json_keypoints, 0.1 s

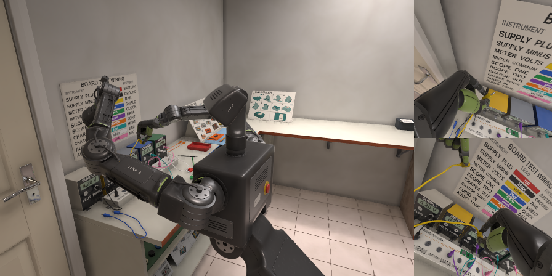R 586 -150 259, 38 9 -92, 91 12 39, 1, tips 14 34 124, 16 57 126, 6 45 64, -10 43 57, -21 41 52. L 659 16 371, 35 -55 -76, -75 -65 13, 1, tips 16 -35 124, 16 -58 125, 7 -45 64, -10 -43 56, -22 -42 51. Base. Camera -294 712 665, 48 -81 -32, -86 -50 -2
{"right": {"points": [539.6, -161.7, 369.0, 575.9, -151.6, 254.6, 595.5, -149.1, 263.0], "thumb": [13.6, 34.4, 124.3], "index": [15.9, 56.5, 125.8], "middle": [6.4, 45.1, 64.0], "ring": [-9.7, 43.1, 57.0], "little": [-21.3, 41.2, 51.9]}, "left": {"points": [618.0, 82.5, 462.1, 651.6, 9.3, 372.5, 667.3, 23.0, 369.7], "thumb": [15.9, -35.3, 124.4], "index": [15.9, -57.7, 125.2], "middle": [6.9, -44.9, 63.8], "ring": [-9.8, -42.6, 56.4], "little": [-21.9, -42.0, 51.2]}, "base": [0.0, 0.0, 0.000]}

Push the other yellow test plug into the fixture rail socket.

{"right": {"points": [538.9, -161.1, 369.6, 576.0, -150.9, 255.5, 594.3, -148.6, 263.4], "thumb": [15.7, 43.5, 122.3], "index": [17.5, 47.4, 123.0], "middle": [6.4, 45.0, 63.7], "ring": [-9.8, 43.1, 56.9], "little": [-20.9, 41.1, 52.1]}, "left": {"points": [617.3, 82.8, 463.0, 651.2, 9.7, 373.5, 666.5, 23.0, 370.7], "thumb": [16.8, -42.7, 122.2], "index": [17.0, -50.7, 123.1], "middle": [6.7, -45.0, 63.3], "ring": [-9.9, -42.6, 56.1], "little": [-21.6, -42.0, 51.2]}, "base": [19.4, -16.5, 0.030]}
